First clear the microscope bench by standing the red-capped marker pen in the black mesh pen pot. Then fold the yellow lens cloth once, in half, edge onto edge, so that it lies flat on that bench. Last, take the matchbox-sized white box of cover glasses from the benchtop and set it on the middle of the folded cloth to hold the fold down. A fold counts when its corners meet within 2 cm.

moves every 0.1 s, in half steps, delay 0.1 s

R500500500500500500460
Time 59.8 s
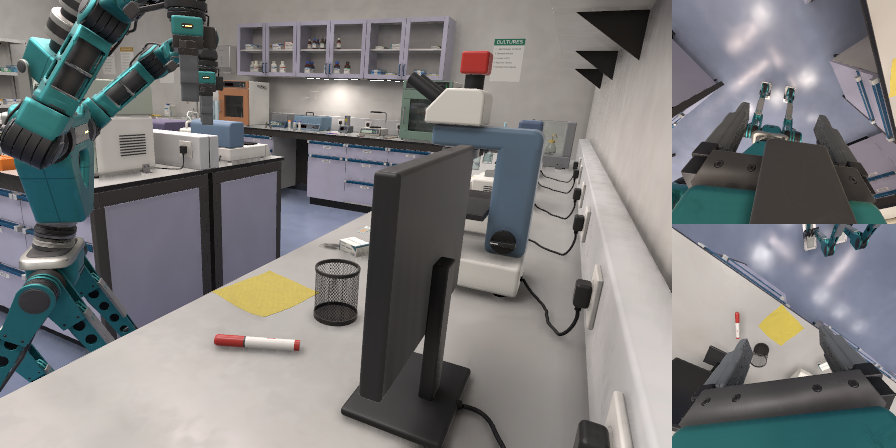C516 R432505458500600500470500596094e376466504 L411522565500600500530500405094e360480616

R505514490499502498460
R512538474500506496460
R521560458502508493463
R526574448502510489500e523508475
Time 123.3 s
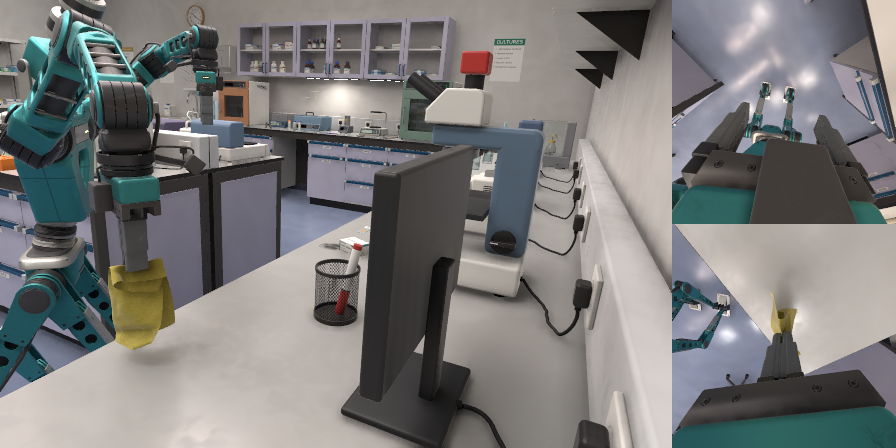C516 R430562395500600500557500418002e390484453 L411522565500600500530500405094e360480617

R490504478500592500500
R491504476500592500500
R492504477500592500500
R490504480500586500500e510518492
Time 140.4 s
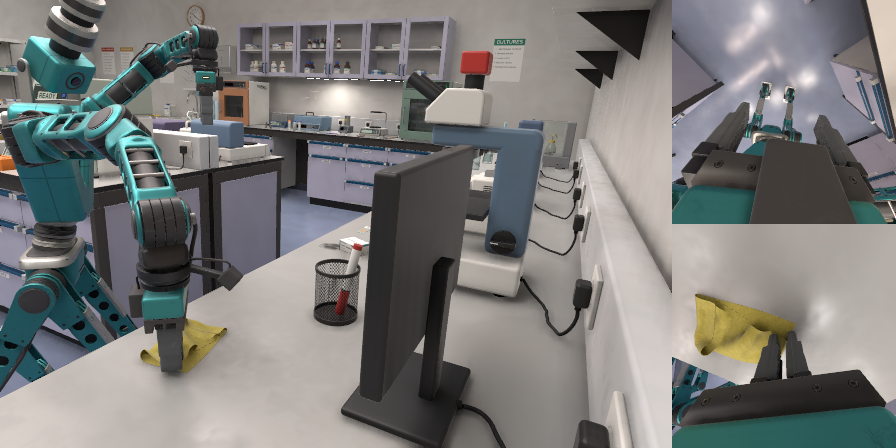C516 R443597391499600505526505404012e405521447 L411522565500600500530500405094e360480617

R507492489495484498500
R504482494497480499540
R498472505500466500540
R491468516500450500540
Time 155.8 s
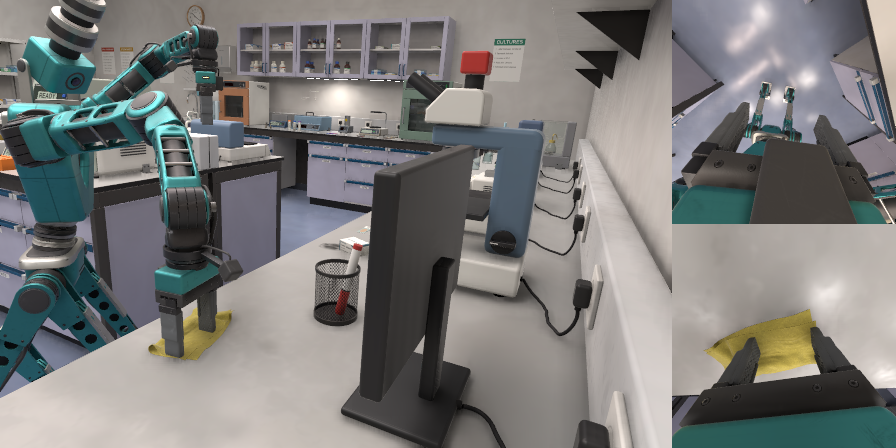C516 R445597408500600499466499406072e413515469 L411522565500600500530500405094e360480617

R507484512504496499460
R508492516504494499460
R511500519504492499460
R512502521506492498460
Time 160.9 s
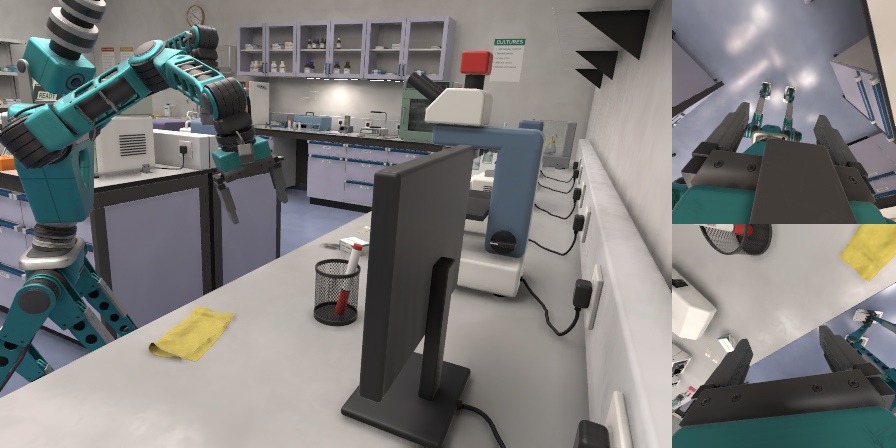C516 R465555462526594522415533459094e402489502 L411522565500600500530500405094e360480616

R555498580529550498500e499508526
R560512582530548500500e503516525
R563522579530548500500
R565528578532548499500
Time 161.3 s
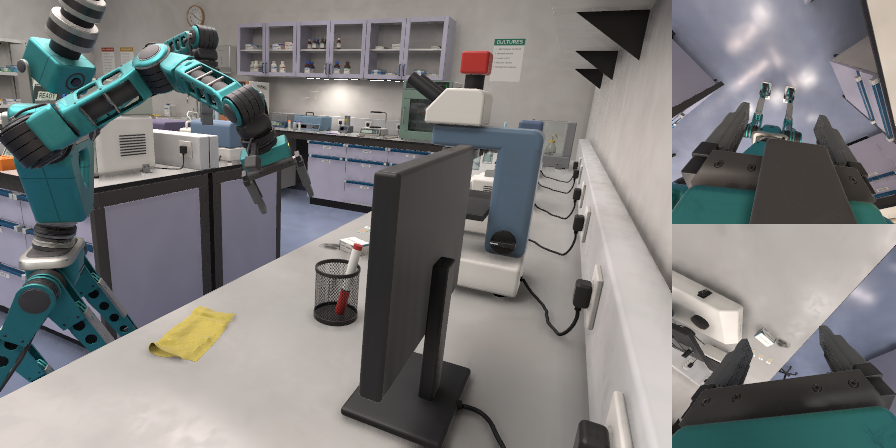C516 R476555478535588530408538496094e402490508 L411522565500600500530500405094e360480617

R566530580532546501500
R564532581533542503500
R563532579537540503500
R563530579538538505500
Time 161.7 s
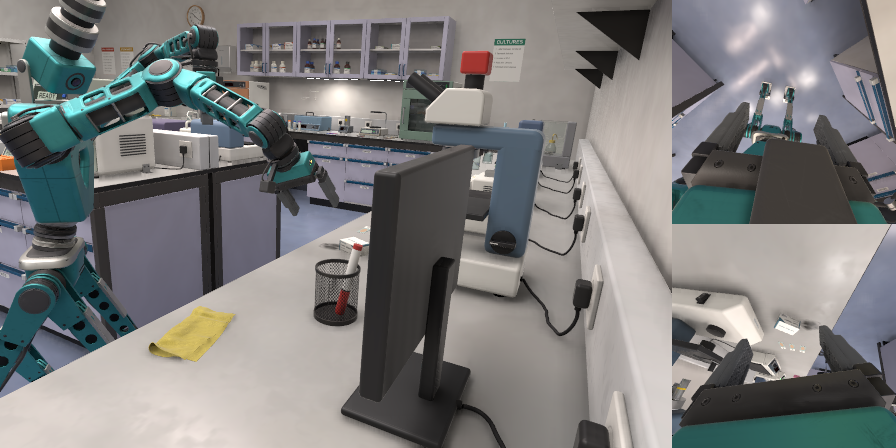C516 R492563498547579538414531541094e404497512 L411522565500600500530500405094e360480617

R565532578539538507500e517554511
R564534576538538505500e519562512
R561540573536536504500e517566511
R552548560529528502500e518566502
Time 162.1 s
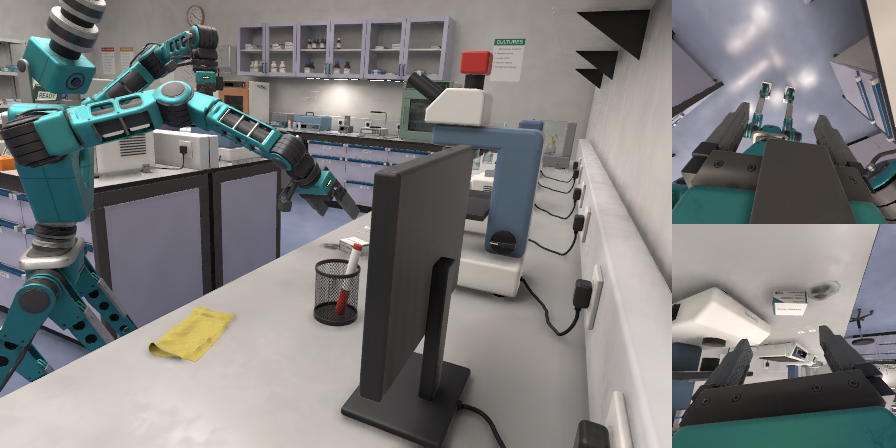C516 R505569513555571545428514568094e408509514 L411522565500600500530500405094e360480617

R541556542518518502500e517568494
R531552525509510501500e514564491
R518544515504504499500
R508524505
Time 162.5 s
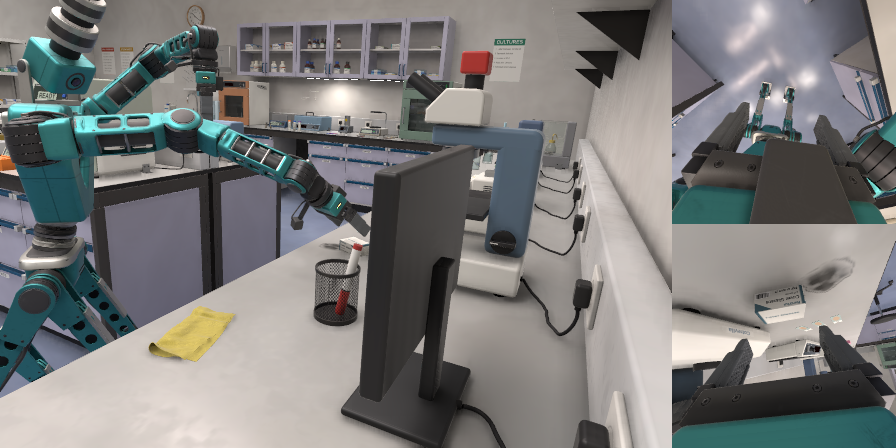C516 R514581525561565546439500580094e412524514 L411522565500600500530500405094e360480617

hold
hold
hold
R504514500500500500497
R508528504
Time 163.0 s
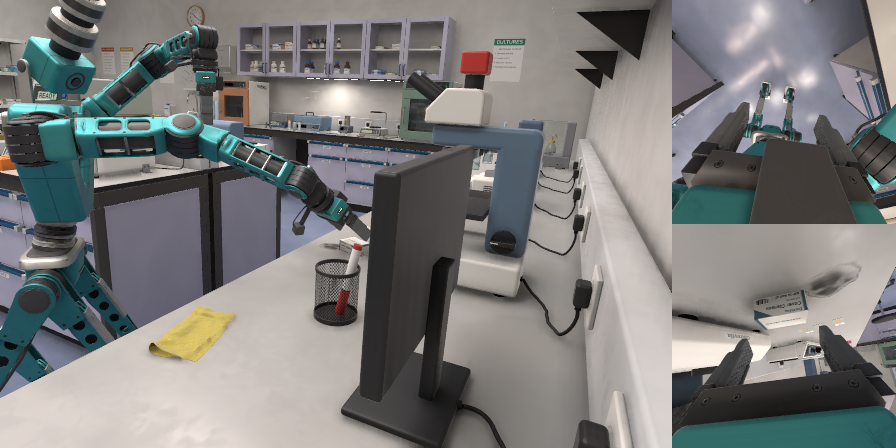C516 R515583525561564546440500580094e412526513 L411522565500600500530500405094e360480617

R510534503
R511532502500502500500
R510530503
R507524502
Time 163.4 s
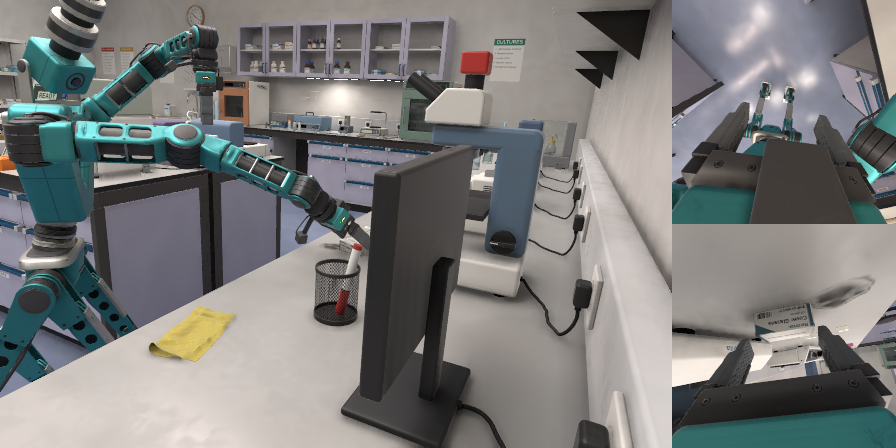C516 R517590526561564546440500580091e413533509 L411522565500600500530500405094e360480617

R504514500
hold
R500500500
R500500500500502500497
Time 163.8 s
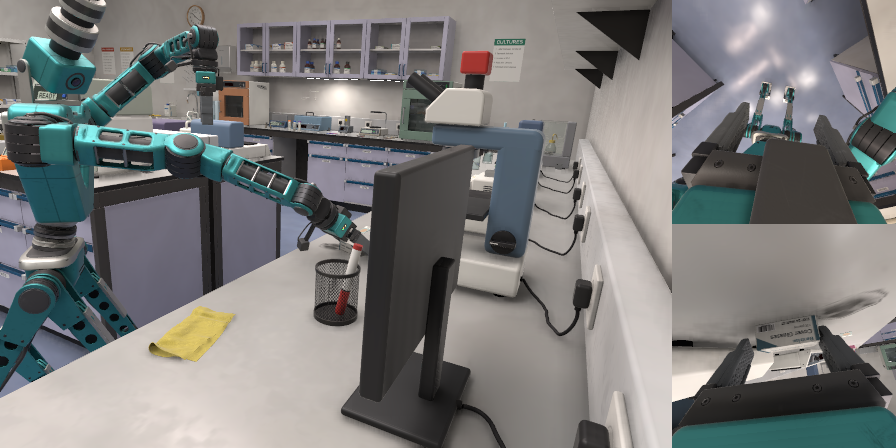C516 R518593526562564546440500580091e414537506 L411522565500600500530500405094e360480617

hold
R500498500500500500497
hold
R500500500500500500497
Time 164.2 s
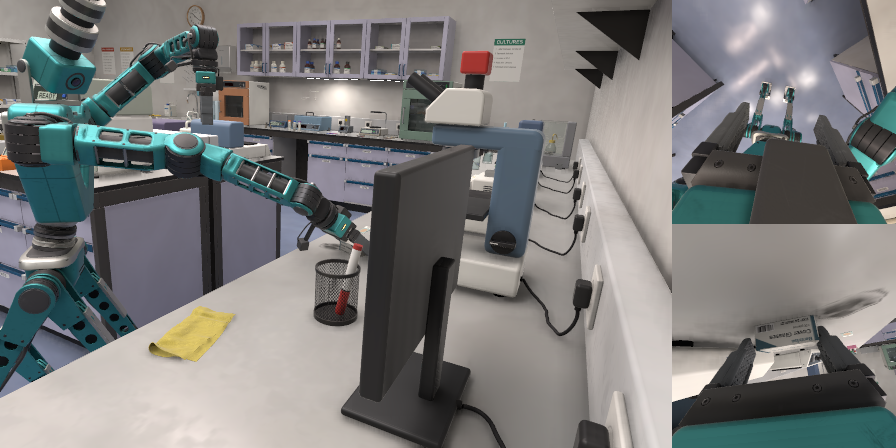C516 R518593526562564545441500581085e414537507 L411522565500600500530500405094e360480617

hold
R500500500500500500497
hold
R500500500500500500497
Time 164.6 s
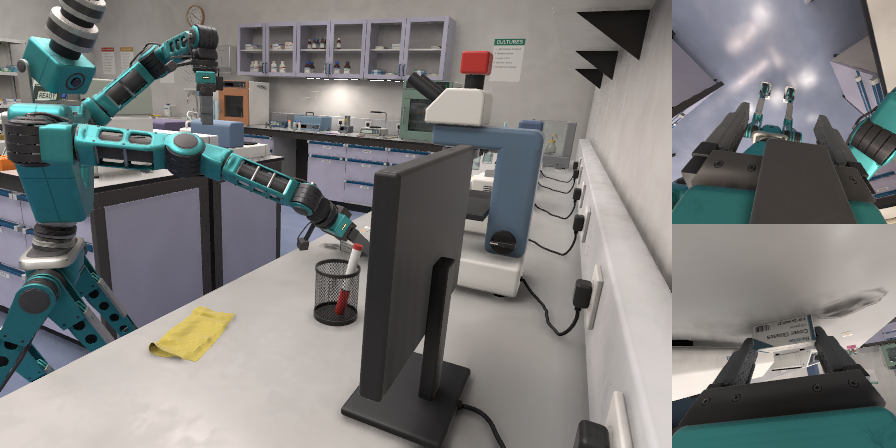C516 R518593526562564545441500581079e414537507 L411522565500600500530500405094e360480617

hold
R500500500500500500497
hold
R500500500500500500497
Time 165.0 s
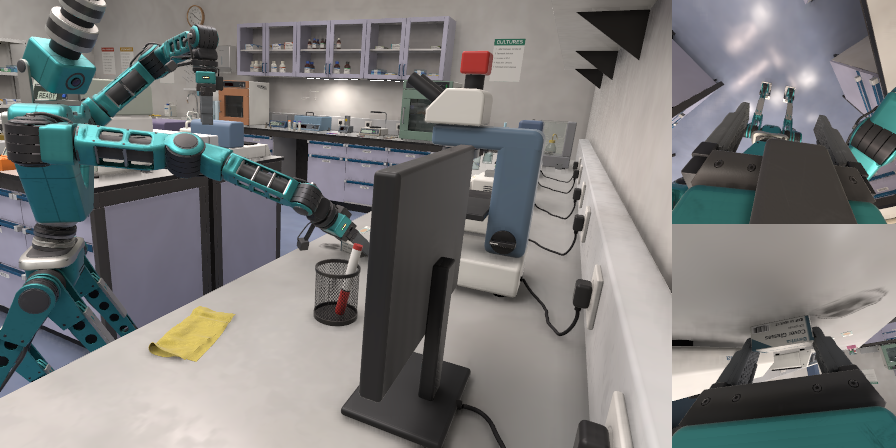C516 R518593526562564545441500581074e414537507 L411522565500600500530500405094e360480617

hold
hold
hold
R493474498
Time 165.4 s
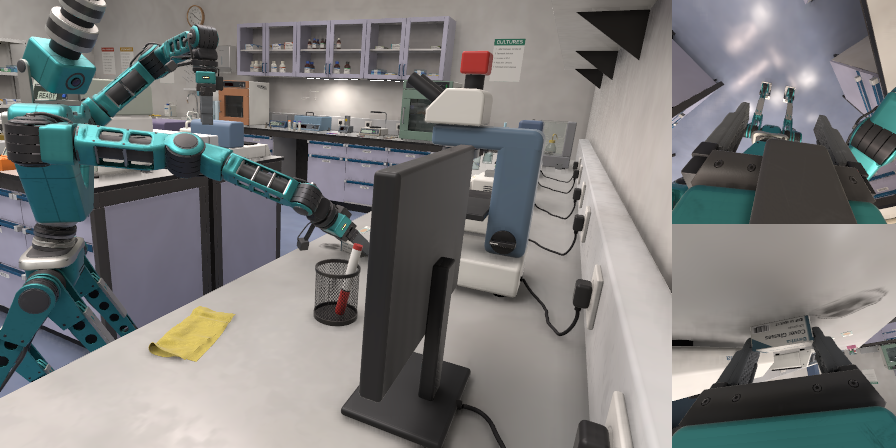C516 R518593526562564545441500581074e414537507 L411522565500600500530500405094e360480617

R486448490
R472442470500506500500
R454458440501512502500
R446478422500516500500
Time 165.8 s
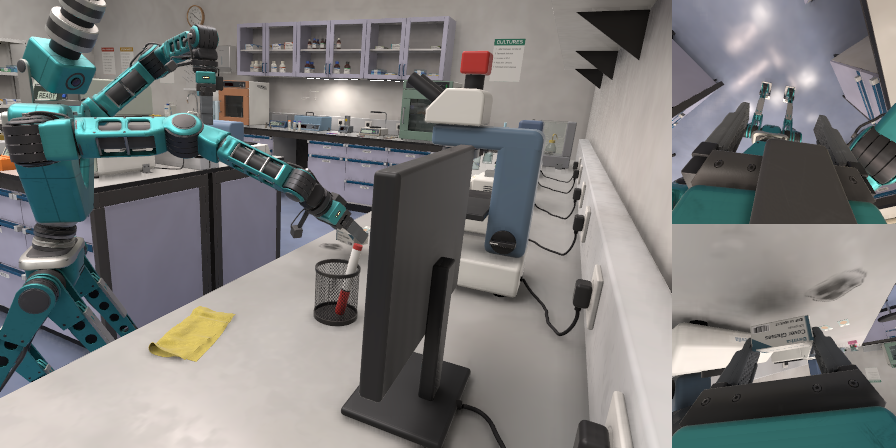C516 R513584521563564543444500583074e412526513 L411522565500600500530500405094e360480617

R445494414500518500500
R444500412500520500500
R445500409498520501500
R443500410498520501500
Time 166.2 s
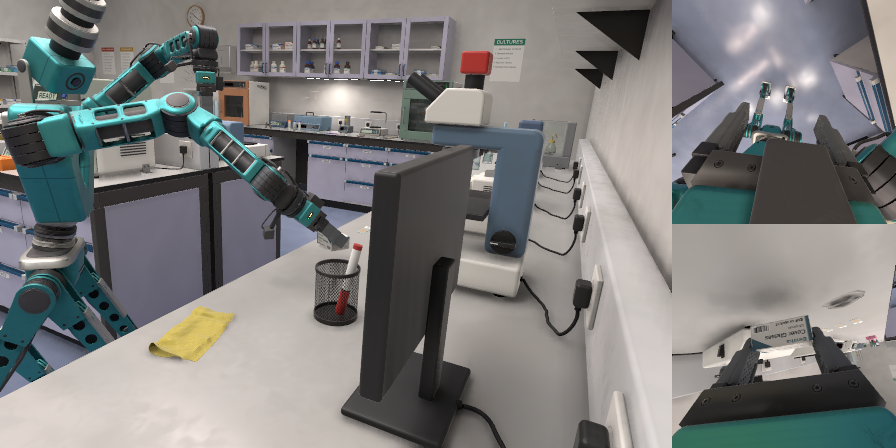C516 R501582502569564534456500590074e408515519 L411522565500600500530500405094e360480617

R444500408500520500500
R444500408501520502500
R443500410501520502500
R444500412500518500500
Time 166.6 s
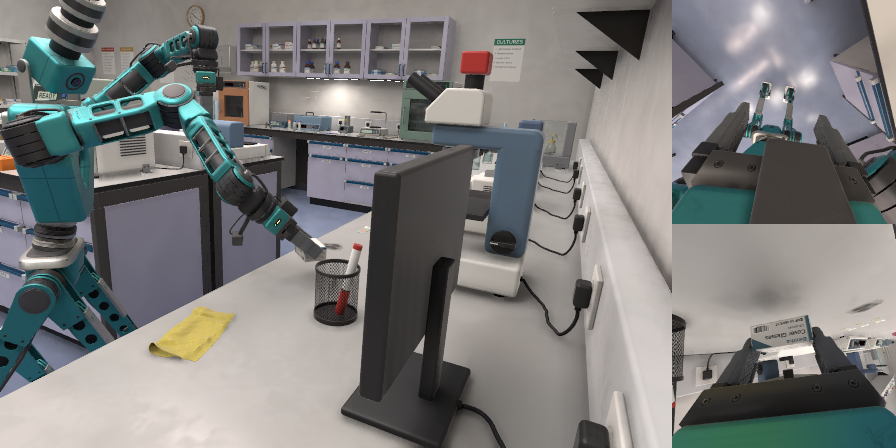C516 R488582481573564523470500596074e407510518 L411522565500600500530500405094e360480617

R443500410500518500500
R443500408500520500500
R445498409500520500500
R443500410500520500500
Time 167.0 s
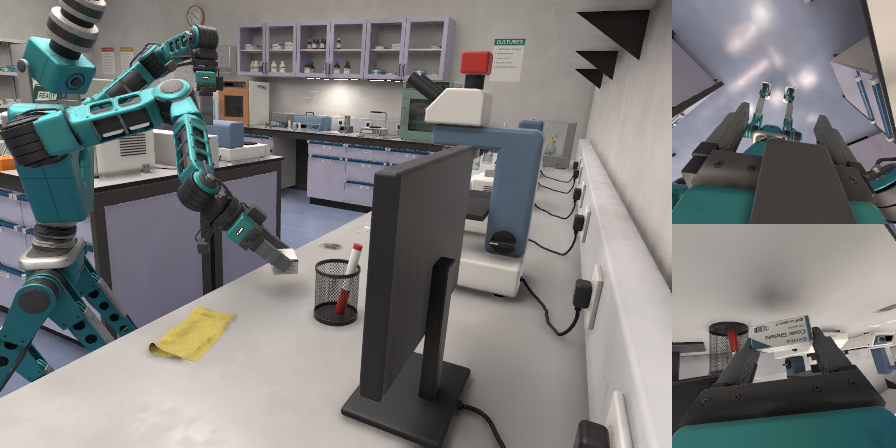C516 R475582461576564512485500599074e408508513 L411522565500600500530500405094e360480617

R443500410498520501500
R443500410498520501500
R443498410500520500500
R441500411500520500500
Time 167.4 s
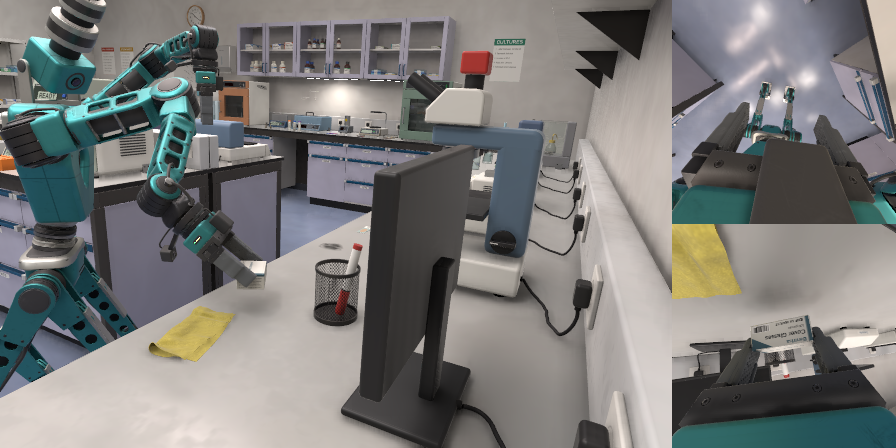C516 R462581441577564500500500600074e411507504 L411522565500600500530500405094e360480617

R441500411500518500500
R445504416500518500500
R451510424500518500500
R465520447500512500500
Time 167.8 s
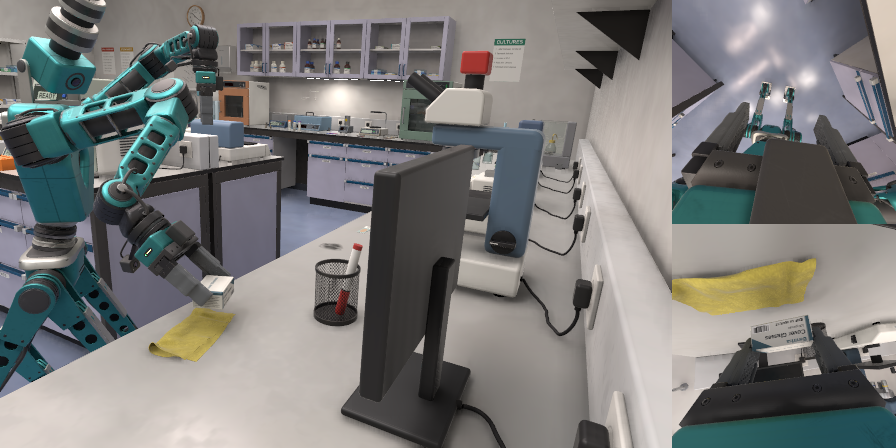C516 R450582422576564489515500599074e413508492 L411522565500600500530500405094e360480617

R481528471500506500500
R494520489
R499506498
hold
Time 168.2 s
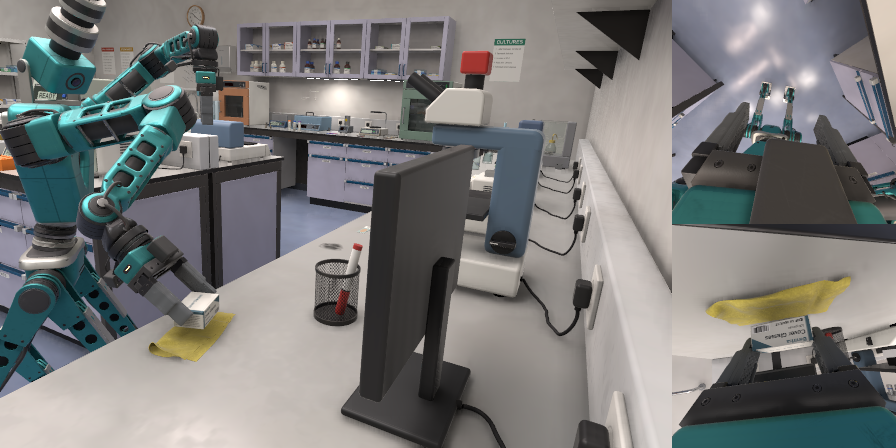C516 R446586416575564486519500598074e414511485 L411522565500600500530500405094e360480617

hold
R496510500
R493518498
R495518498
R497516499
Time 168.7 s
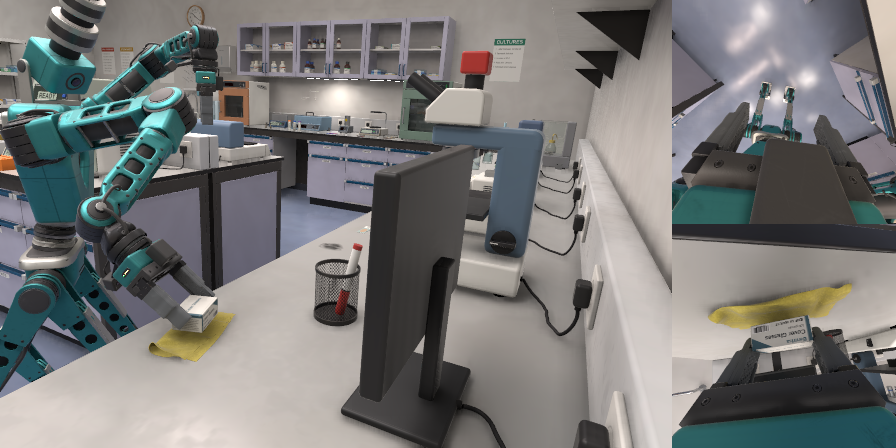C516 R445589416575564486519500598074e415513484 L411522565500600500530500405094e360480617

R498516501
R500514500
R500508500
hold
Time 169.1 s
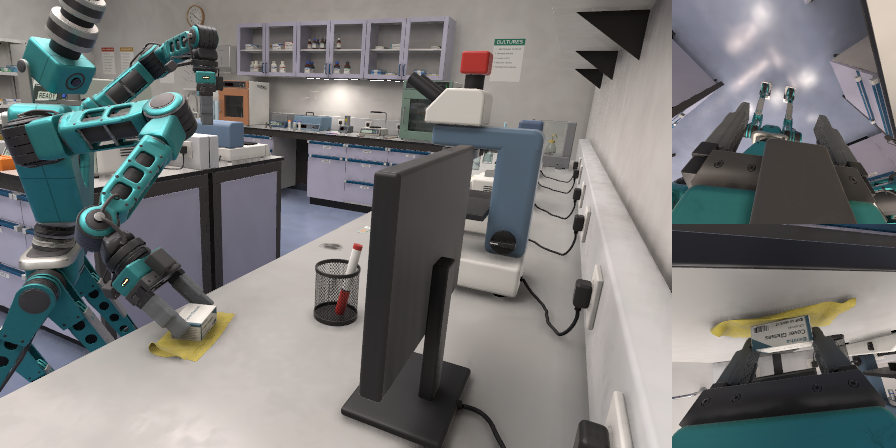C516 R445592415575564486519500598074e415515483 L411522565500600500530500405094e360480617

hold
hold
R500500500500500500520
hold
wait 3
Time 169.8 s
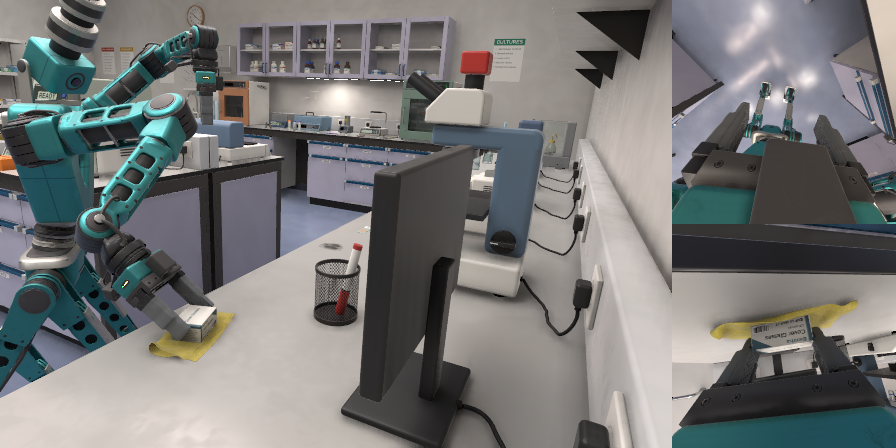C516 R445593415575564486519500598074e415515483 L411522565500600500530500405094e360480617

hold
hold
hold
R494486502
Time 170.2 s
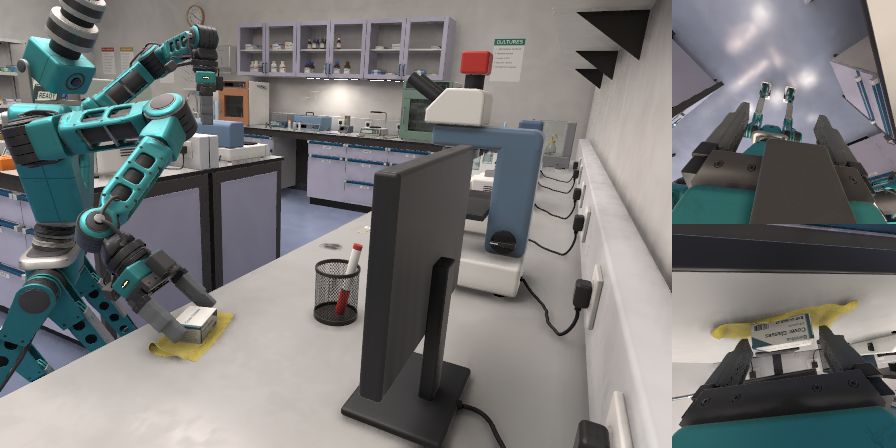C516 R445593415575564486519500598094e415515483 L411522565500600500530500405094e360480617

R484460504
R475440503500500506500
R470428500503500514500
R473430495506500528500
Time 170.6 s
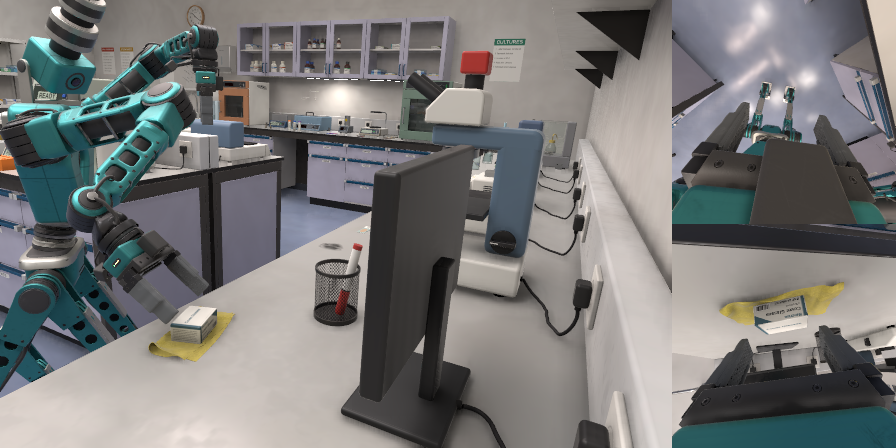C516 R441583416573567486519500598094e414510485 L411522565500600500530500405094e360480617

R476440487510500543500
R480448482511500552500
R482456479509500554500
R483464483507500548500
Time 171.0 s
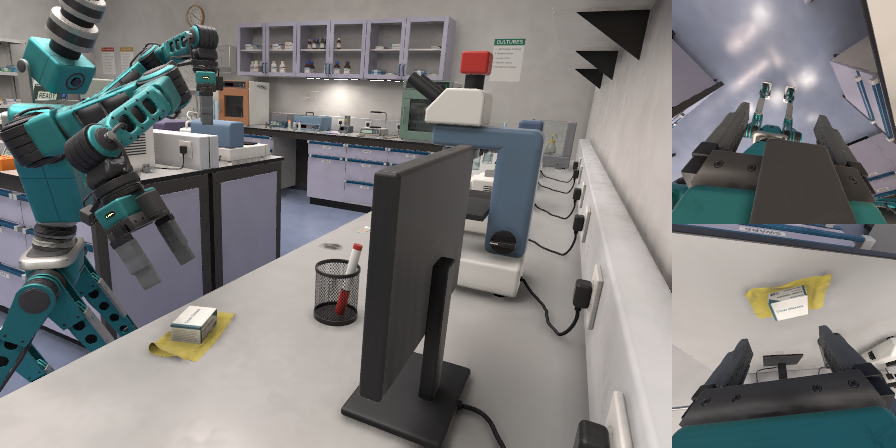C516 R436569413548588491519500598094e411501489 L411522565500600500530500405094e360480617

R484474487507500536500
R491486493504500522500
R497496497502500510500
hold
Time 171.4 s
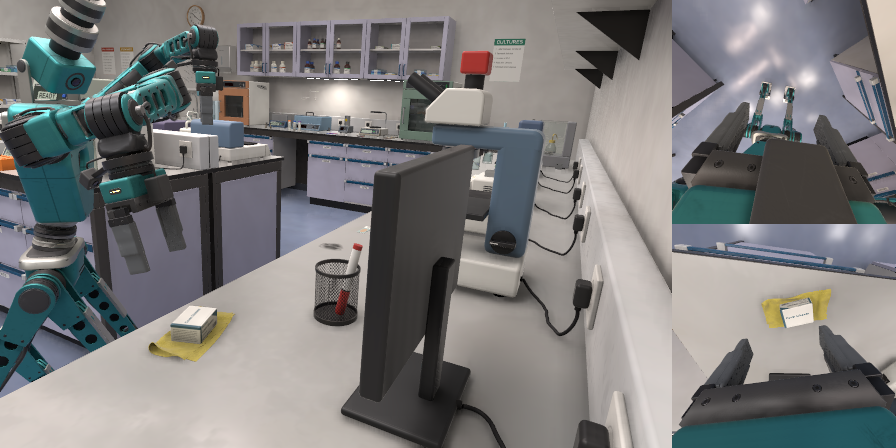C516 R433564410525597495519500598094e411503486 L411522565500600500530500405094e360480617

R500500500
hold
hold
hold
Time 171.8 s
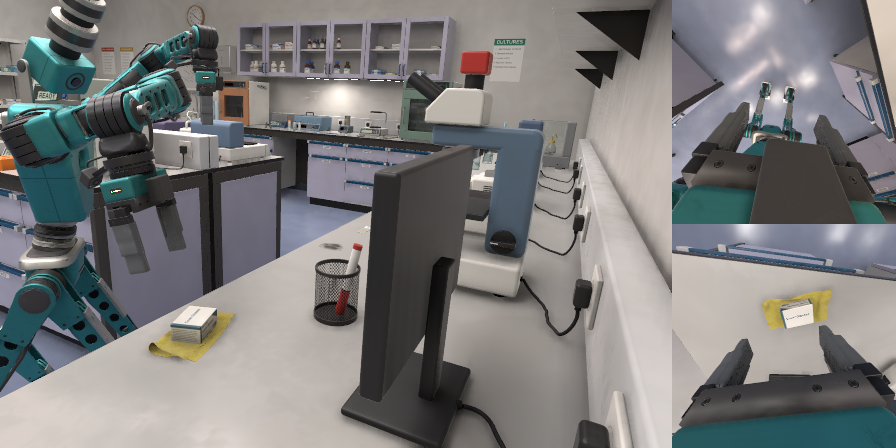C516 R433564410525597495519500598094e411503486 L411522565500600500530500405094e360480617

hold
hold
hold
hold
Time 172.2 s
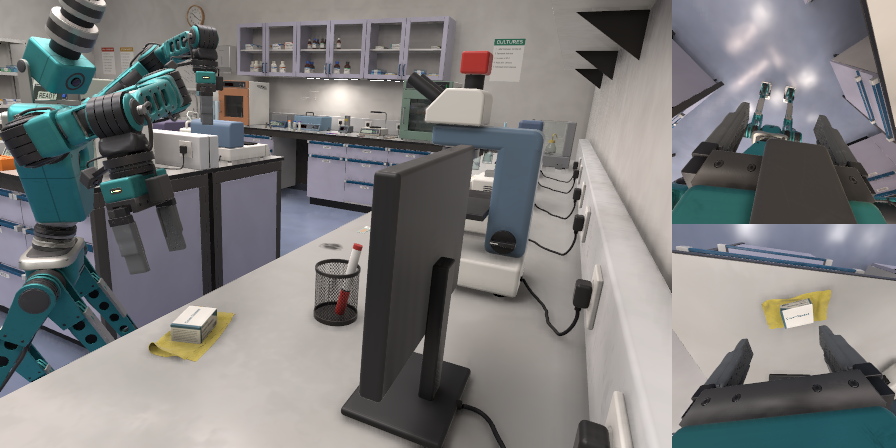C516 R433564410525597495519500598094e411503486 L411522565500600500530500405094e360480617

done
